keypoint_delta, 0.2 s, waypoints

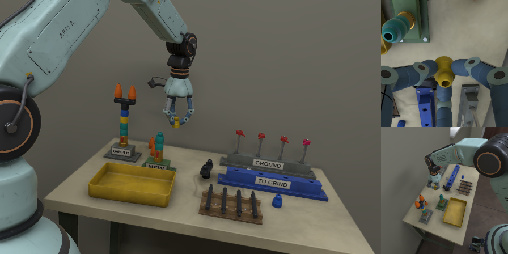R -18 296 972, 2 100 7, 61 -6 79, 19, tips 0 -17 145, 15 9 146, -15 9 145. Base. Camera 469, 3 31 95, 99 -10 0

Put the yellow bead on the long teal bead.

R458473448507500509490502487t500522487i471483478m528484479 B500500500
